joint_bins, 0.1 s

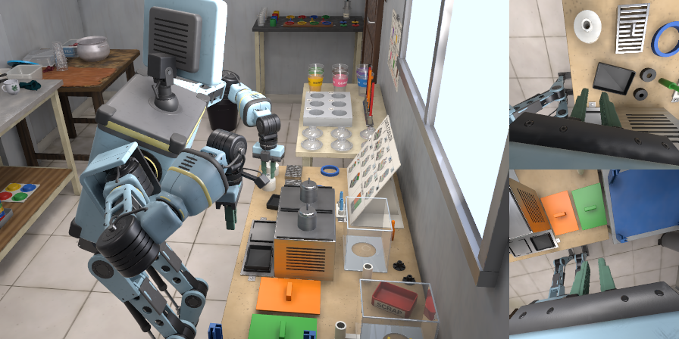R joints 134 73 -81 129 114 -108 62, 333 -322 383, 0 0 -100, 0 -100 0, 17. L joints 99 76 -93 130 78 -79 132, 350 334 136, -1 -1 -100, 97 -23 -1, 22. Torso joints 439. Base. Camera 545 -1314 1109, -13 86 -50, 99 13 -3

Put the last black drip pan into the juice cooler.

128 128 128 128 128 128 128 39 132 127 124 129 128 128 130 51 128 128 128 128
